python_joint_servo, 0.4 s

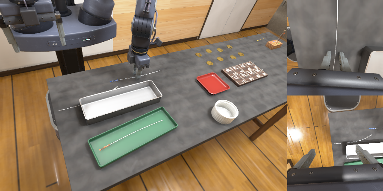R joints -19 23 2 100 -21 66 31, 429 -120 234, 0 0 -100, 0 100 0, 110. L joints 5 42 2 111 -42 33 -58, 426 211 19, -1 0 -100, 100 -4 -1, 22. Torso joints 525. Camera 952 -94 551, -55 38 -74, 45 88 12
right.servo_j([-0.330, 0.394, 0.040, 1.749, -0.374, 1.157, 0.548])
right.gripper.move(0.110)
left.servo_j([0.087, 0.733, 0.043, 1.942, -0.738, 0.582, -1.014])
left.gripper.move(0.022)
torso.move(0.525)

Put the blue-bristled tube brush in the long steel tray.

left.servo_j([0.084, 0.754, 0.032, 1.940, -0.750, 0.562, -1.003])
